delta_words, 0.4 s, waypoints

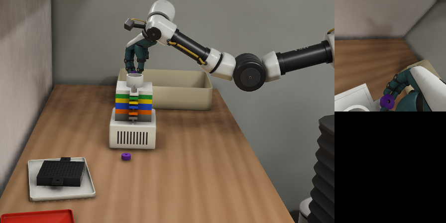R -81 417 1735, 0 100 0, -59 0 81, 20, tips 16 30 124, 24 65 125, 6 65 125, -10 40 64, -21 39 58. Base. Camera 623, 1 30 95, 100 -5 0

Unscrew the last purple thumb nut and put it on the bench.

R right 0 ccw 51 close 15t501518493i499488497m500490496r500500496l501500497 B499500500
